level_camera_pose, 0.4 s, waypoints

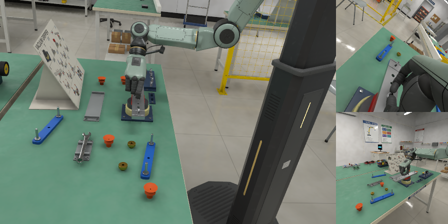R -61 537 1070, 0 100 -5, -2 -5 -100, 0, tips 22 41 129, 25 67 131, 8 53 76, -14 52 67. Base. Camera 1432, 6 48 87, 99 -11 0
R485634518500600495498495400000t500500500i500500500m500500500r500500500 B500500500

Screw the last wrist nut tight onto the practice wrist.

R485635518500600495492495400000t501506497i501494497
